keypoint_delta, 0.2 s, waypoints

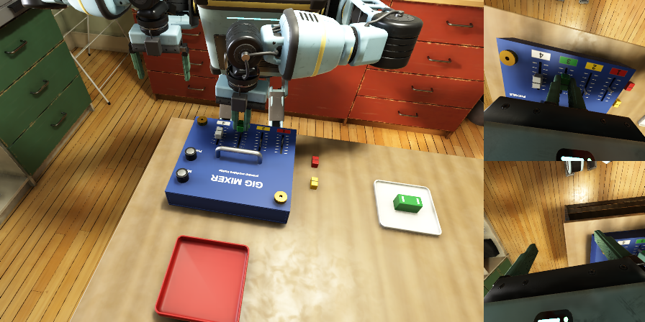R -194 446 678, 0 100 0, 100 0 -5, 110. L 8 498 546, -1 100 1, 98 1 -19, 15. Base. Camera 1420, 2 76 65, 100 -2 0

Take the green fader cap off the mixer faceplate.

R500500500 L504483499485500503515500498
